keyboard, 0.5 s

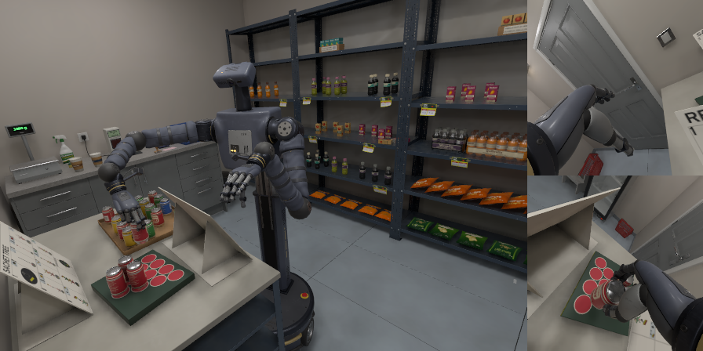R -524 498 941, 0 100 1, 71 1 -70, 45, tips 15 16 124, 24 77 125, 6 76 125, -10 43 56, -22 42 51. L -125 366 792, -26 82 -51, 37 57 73, 96, tips 15 12 123, 21 -106 124, 4 -106 125, -13 -107 122, -28 -104 102. Base. Camera 694, -3 34 94, 100 9 0

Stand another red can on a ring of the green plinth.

R> d36 f63 s73 q7 x15
